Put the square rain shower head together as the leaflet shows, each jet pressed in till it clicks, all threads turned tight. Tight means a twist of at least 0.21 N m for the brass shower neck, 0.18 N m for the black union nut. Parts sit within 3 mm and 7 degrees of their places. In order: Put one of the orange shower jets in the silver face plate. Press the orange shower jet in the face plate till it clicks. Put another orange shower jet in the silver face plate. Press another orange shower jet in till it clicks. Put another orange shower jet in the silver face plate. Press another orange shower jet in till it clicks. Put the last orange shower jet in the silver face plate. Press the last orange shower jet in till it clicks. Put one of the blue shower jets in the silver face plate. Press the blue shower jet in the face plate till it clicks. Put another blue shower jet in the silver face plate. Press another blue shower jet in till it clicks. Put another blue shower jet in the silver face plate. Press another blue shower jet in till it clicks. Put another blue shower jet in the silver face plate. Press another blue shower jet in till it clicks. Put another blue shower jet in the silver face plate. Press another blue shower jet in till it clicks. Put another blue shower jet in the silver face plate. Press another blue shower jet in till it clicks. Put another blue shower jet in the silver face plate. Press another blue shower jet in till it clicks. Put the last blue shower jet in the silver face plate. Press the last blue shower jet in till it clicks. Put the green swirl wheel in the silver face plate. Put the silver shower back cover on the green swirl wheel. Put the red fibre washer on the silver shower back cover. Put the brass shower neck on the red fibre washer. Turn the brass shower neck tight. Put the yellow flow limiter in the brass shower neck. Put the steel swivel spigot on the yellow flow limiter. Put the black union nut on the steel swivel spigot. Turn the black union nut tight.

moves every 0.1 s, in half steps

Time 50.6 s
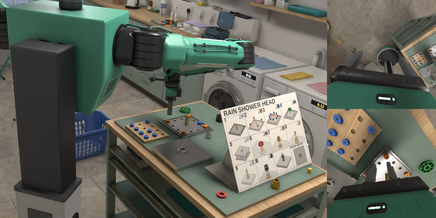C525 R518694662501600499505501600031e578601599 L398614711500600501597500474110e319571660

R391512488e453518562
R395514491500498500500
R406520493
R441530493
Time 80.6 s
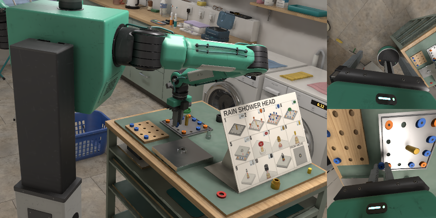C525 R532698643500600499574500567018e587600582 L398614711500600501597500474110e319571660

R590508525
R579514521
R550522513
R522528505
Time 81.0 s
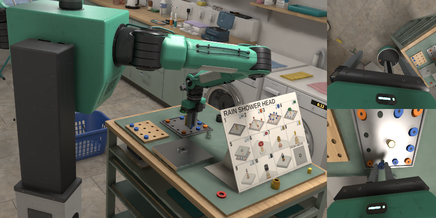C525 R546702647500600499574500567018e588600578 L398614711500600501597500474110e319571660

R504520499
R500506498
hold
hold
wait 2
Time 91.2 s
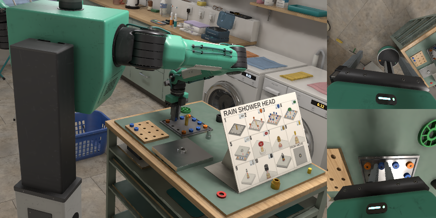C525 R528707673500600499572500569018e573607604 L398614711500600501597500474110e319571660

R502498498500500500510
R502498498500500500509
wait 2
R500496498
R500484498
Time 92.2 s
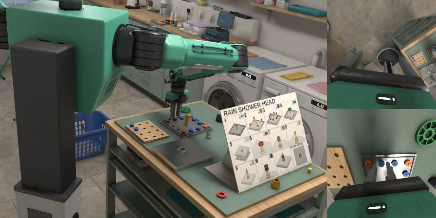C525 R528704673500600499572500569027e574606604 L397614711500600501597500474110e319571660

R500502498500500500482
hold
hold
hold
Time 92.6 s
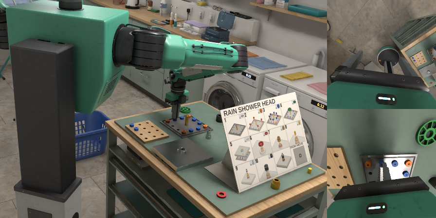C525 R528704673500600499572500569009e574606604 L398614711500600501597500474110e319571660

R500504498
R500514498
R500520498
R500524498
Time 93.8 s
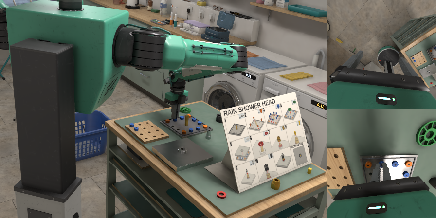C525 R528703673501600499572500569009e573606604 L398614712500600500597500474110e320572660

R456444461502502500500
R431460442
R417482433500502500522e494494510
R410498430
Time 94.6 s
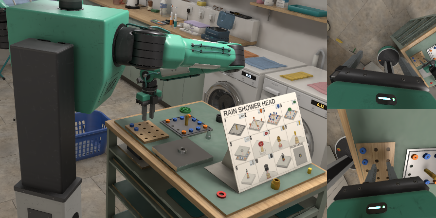C525 R494697647501600500574499568031e571606607 L398614711500600501597500474110e319571660

R422508438e466524532
R448522459e471524525
R475532479e480524513
R494524493
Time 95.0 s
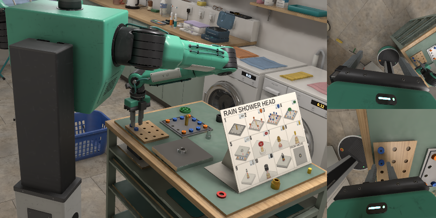C525 R484702639501600500574499568031e566611612 L397614711500600501597500474110e319571660

hold
R502498498500502500500
hold
hold
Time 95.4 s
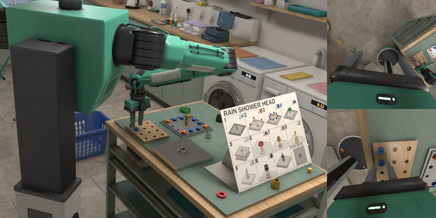C525 R484702640501600500574499567031e565612612 L397614711500600501597500474110e319571660

R500514498
R500528498
R499524496
R502510498
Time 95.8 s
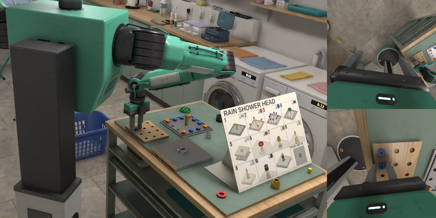C525 R484706640501600500574499567031e564615612 L397614711500600501597500474110e319571660

hold
R502500498
R500500498500500502469
hold
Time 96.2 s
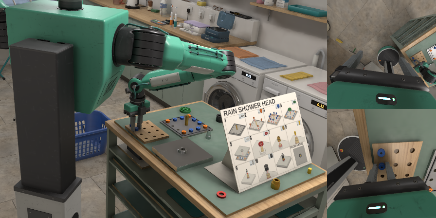C525 R484707640500600500574500567019e564615611 L397614711500600501597500474110e319571660

R502498498500500500500
hold
R500496498
R500484498
R504470499
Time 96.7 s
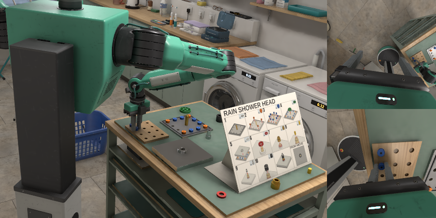C525 R484706640501600500574500567018e565614611 L397614711500600501597500474110e319571660

R519458502
R538454506
R566470512e540462466
R590490517
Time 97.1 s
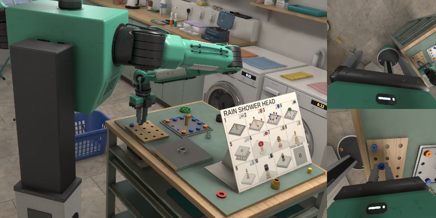C525 R492698641501600500574500567018e571608607 L397614711500600501597500474110e319571660

R603500520
R605502521
R603502522
R601502520
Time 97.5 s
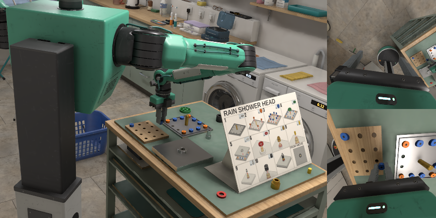C525 R514698646500600499574500567018e580603595 L398614711500600501597500474110e319571660

R595506520e524482462
R584514516
R554524510
R525530503
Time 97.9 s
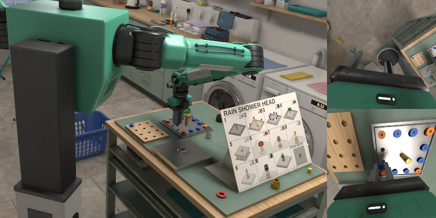C525 R531702650500600499574500567018e584601588 L398614711500600501597500474110e319571660

R504520499
R500506500
hold
hold
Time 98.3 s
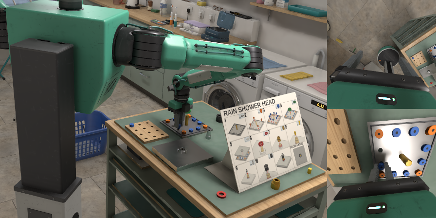C525 R532704650501600499574500567018e584603588 L398614711500600501597500474110e319571660

R497504497
R498508498500496500500
R498510498500484500500
R500506498500470500500
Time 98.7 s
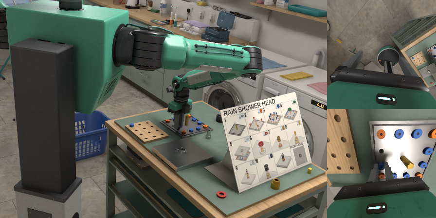C525 R532706650501600499569500573018e583604589 L398614711500600501597500474110e319571660

R499504496500462500500
R500504498500462500500
R500502498500476500500
hold
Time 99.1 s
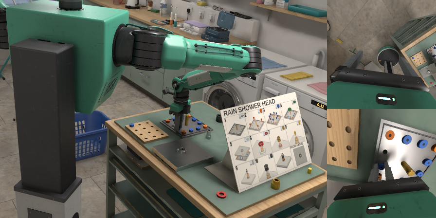C525 R532707650501600499552500585018e583603589 L398614711500600501597500474110e319571660

hold
R500498498500500500510
R500498498500500500509
hold
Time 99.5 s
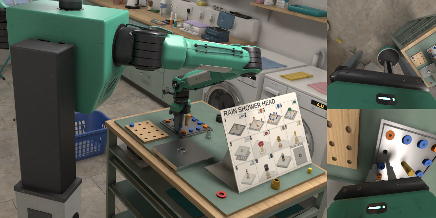C525 R532707650501600499552500586027e583603589 L398614711500600501597500474110e319571660

hold
R500496498
R500486498
R500476498
R501482496
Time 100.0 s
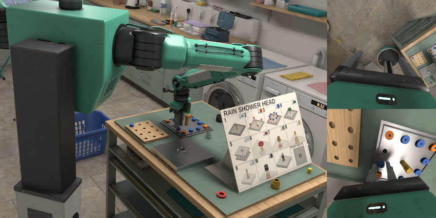C525 R532704650501600499552500586027e583602589 L398614711500600501597500474110e319571660

R501494496
R500502498
R500502500500500500482
hold
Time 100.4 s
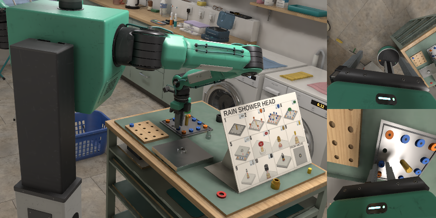C525 R532704650501600499552500586013e584602588 L398614711500600501597500474110e319571660

hold
hold
hold
R500508498
R500518498e494502512
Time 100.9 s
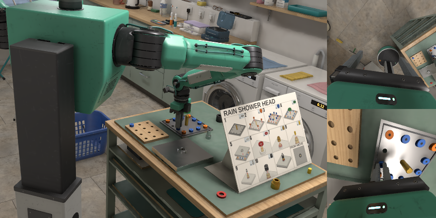C525 R532705650501600499552500586009e583603588 L398614711500600501597500474110e319571660

R499522496
R499526496
hold
R499528496
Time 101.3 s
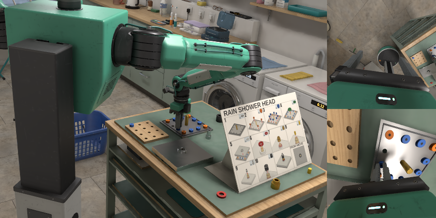C525 R532706650501600500552500586009e583602589 L397614710500600501597500474110e319571660

hold
hold
R499502496
R495478497
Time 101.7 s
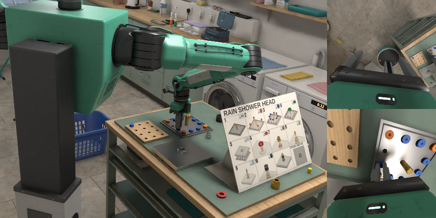C525 R532705650501600499552500586009e583602589 L397614711500600501597500474110e320572660

R472456496
R445446492
R416462490502502500500
R398484492500502500522
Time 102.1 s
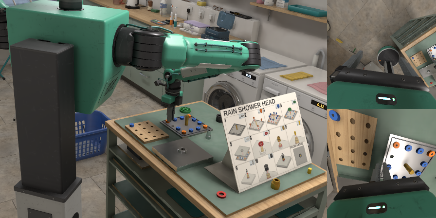C525 R522697649501600500552500585009e582600592 L398614711500600501597500474110e319571660

R390498496500502500500e455514572
R391500498
R390498496
R390498492500502500500
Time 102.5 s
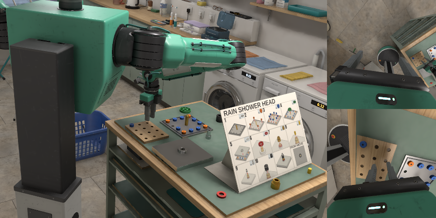C525 R495697649501600500553500585031e572604607 L398614711500600501597500474110e319571660

R395502491
R406508493e437524557
R438520496e453524537
R472530496e473524516
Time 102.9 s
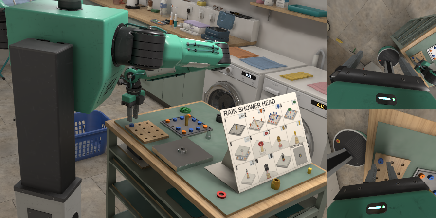C525 R479700648501600500554500584031e560609618 L397614711500600501597500474110e319571660

R495524497e491514504
R502508498
hold
hold
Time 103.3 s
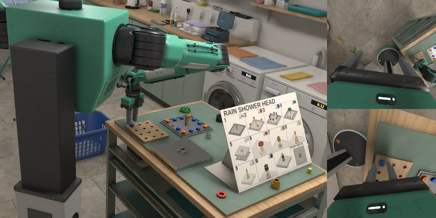C525 R478702648501600500554500584031e558611619 L397614711500600501597500474110e319571660

hold
hold
hold
R503498497
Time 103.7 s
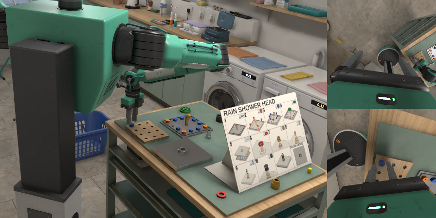C525 R478702648501600500554500584031e558611619 L397614711500600501597500474110e319571660

hold
hold
hold
R500514498
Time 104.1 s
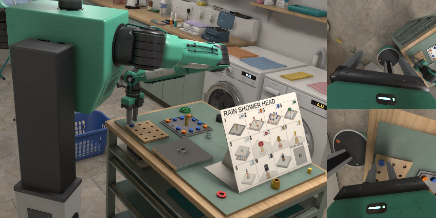C525 R479702648501600500554500584031e559611619 L397614711500600501597500474110e319571660

R500528498500502500500
R502524498
R502510500
R502502498
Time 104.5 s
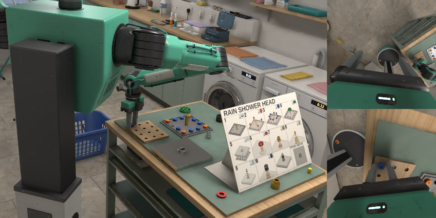C525 R478707648501600500555500584031e558613619 L397614711500600501597500474110e319571660

hold
hold
R502498498500500500469
hold
hold
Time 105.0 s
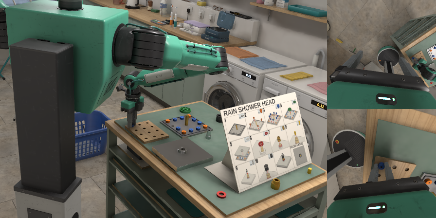C525 R479707648501600499555500584018e558613618 L397614711500600501597500474110e319571660

hold
R502496498
R502484498
R503470497
R517458502
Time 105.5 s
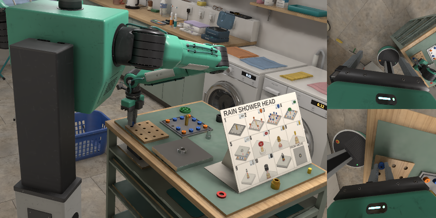C525 R479704648501600500555500584018e559612618 L397614711500600501597500474110e319571660

R536454506
R566470512
R592490518
R603502520e551476452
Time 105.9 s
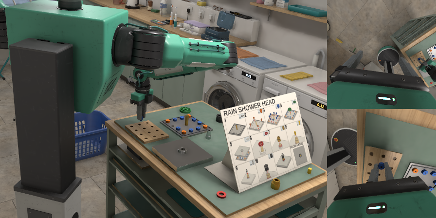C525 R491698651501600499554500584018e567606612 L397614711500600501597500474110e319571660

R605502521
R603500522
R601502520
R594508518
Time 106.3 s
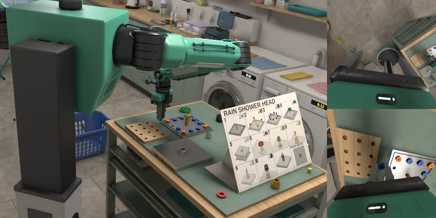C525 R513698656501600499555500584018e576602601 L398614711500600501597500474110e319571660

R584516516
R554524510
R524528505
R504520499
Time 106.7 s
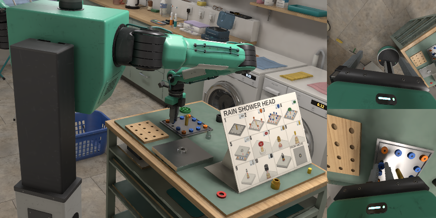C525 R526703658501600499555500584018e579604596 L398614711500600501597500474110e319571660

R500506498
hold
hold
R500504498
